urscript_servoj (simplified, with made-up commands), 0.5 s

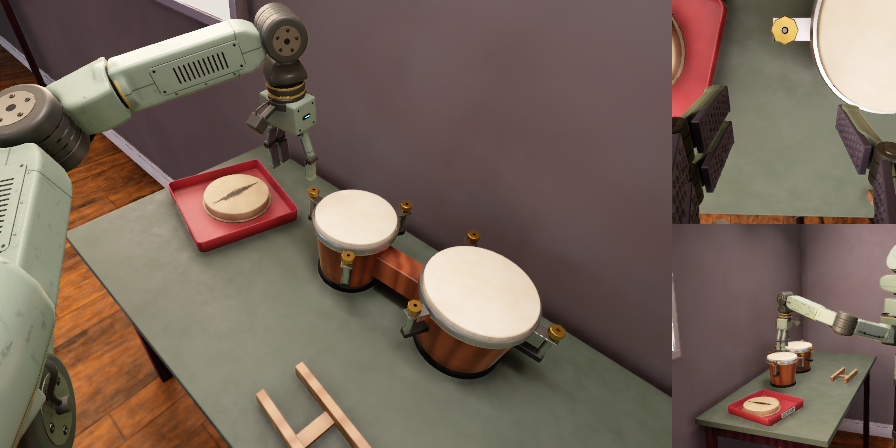R joints -28 105 76 86 76 99 151, 755 -177 255, 6 -7 -100, -55 -84 3, 72. Torso joints 621. Base. Camera 121 -303 697, 74 4 -68, 12 -99 7
servoj([-0.4844, 1.8389, 1.3314, 1.5015, 1.3314, 1.7295, 2.6439])
rq_move(103)
set_torso([0.621])
set_base([0.000, 0.000, 0.0000])

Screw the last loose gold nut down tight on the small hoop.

servoj([-0.6623, 1.8339, 1.2222, 1.7242, 1.2906, 1.6944, 2.5747])
rq_move(64)
set_base([0.000, 0.000, -0.0002])
